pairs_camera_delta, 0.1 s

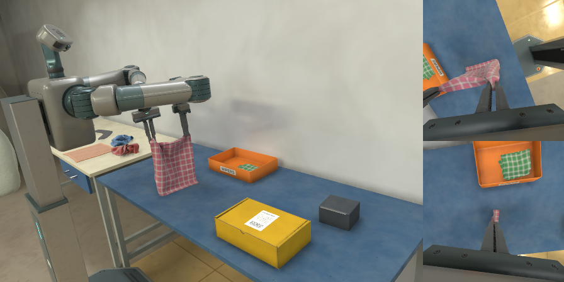R -132 -40 1692, 15 93 35, 44 25 -86, 3. L -296 1 1623, 16 92 35, -88 29 -37, 10. Base. Camera 751, -11 -95 -31

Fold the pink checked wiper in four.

R: position x=-7 y=+24 z=+33 rotation rx=+0.0 ry=+0.0 rz=+0.1 grip=-1 | L: position x=-8 y=+24 z=+33 rotation rx=-0.4 ry=+0.0 rz=+0.2 grip=-5 | base forward=+0 left=+0 turn_left=+0.0
